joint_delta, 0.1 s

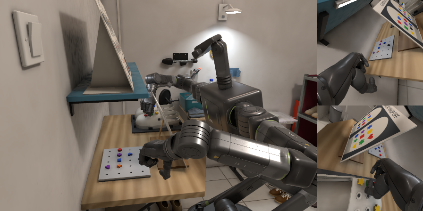R joints 96 88 -67 128 116 -65 -28, 379 -261 91, 4 5 -100, 40 91 6, 11, tips 16 29 101, 17 68 108, 6 44 74, -10 40 66, -21 39 60. L joints 92 87 -63 107 127 -62 -43, 465 329 130, 15 -23 -96, -50 82 -27, 23, tips 16 -20 106, 16 -73 107, 6 -44 74, -10 -40 66, -21 -39 59. Torso joints 131. Base. Camera 568 914 514, -19 -94 -29, -98 20 -1

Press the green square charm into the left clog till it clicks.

R483505483504498527480505t502496507i500500500m500500499r500500500l500500500 L504498503499499496504501t501501500i500500500m500500500r500500500l500500500 T498 B500500500
